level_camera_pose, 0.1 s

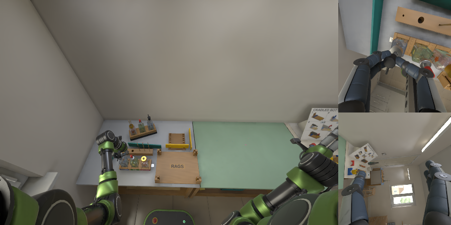R 633 462 265, 81 -4 59, -3 -100 -2, 126, tips 0 -75 146, 12 74 147, -12 74 147. L -339 873 375, -23 97 -3, 97 23 12, 8, tips 0 8 141, 12 -16 146, -12 -18 146. Base. Camera 1051, 0 75 66, 100 0 0
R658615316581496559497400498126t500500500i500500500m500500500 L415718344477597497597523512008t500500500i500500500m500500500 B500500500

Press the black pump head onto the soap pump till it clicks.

R658615317581496559497400498126 L415721343478597496597523512000t500471481i500530485m500532485
